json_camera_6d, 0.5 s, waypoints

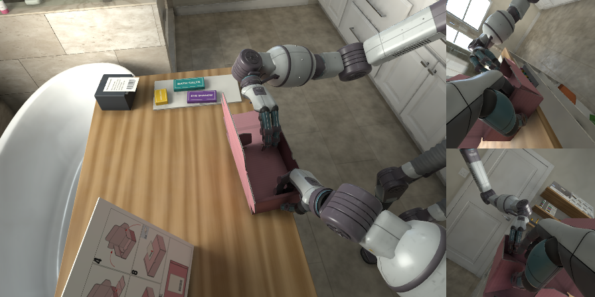R 137 -29 828, 12 96 25, 12 24 -96, 44, tips 21 26 154, 30 90 155, 6 90 155. L 167 148 744, -36 55 75, 8 82 -56, 3, tips 23 -49 151, 30 -73 153, 7 -71 153. Base. Camera 723, -2 -59 -81
{"right": {"position": [0.137, -0.029, 0.828], "rotation": [0.985, -0.144, 0.090, 0.123, 0.238, -0.963], "gripper": 0.044, "thumb": [0.021, 0.026, 0.154], "index": [0.030, 0.090, 0.155], "middle": [0.006, 0.090, 0.155]}, "left": {"position": [0.167, 0.148, 0.744], "rotation": [0.930, 0.144, 0.339, 0.077, 0.824, -0.562], "gripper": 0.003, "thumb": [0.023, -0.049, 0.151], "index": [0.030, -0.073, 0.153], "middle": [0.007, -0.071, 0.153]}, "base": [0.000, 0.000, 0.000]}

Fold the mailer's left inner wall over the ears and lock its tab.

{"right": {"position": [0.162, -0.012, 0.818], "rotation": [0.983, -0.158, 0.098, 0.135, 0.246, -0.960], "gripper": 0.044, "thumb": [0.021, 0.026, 0.153], "index": [0.030, 0.090, 0.155], "middle": [0.006, 0.090, 0.155]}, "left": {"position": [0.167, 0.153, 0.750], "rotation": [0.932, 0.143, 0.334, 0.076, 0.822, -0.565], "gripper": 0.000, "thumb": [0.024, -0.071, 0.142], "index": [0.029, -0.060, 0.148], "middle": [0.007, -0.063, 0.150]}, "base": [0.000, 0.000, 0.000]}
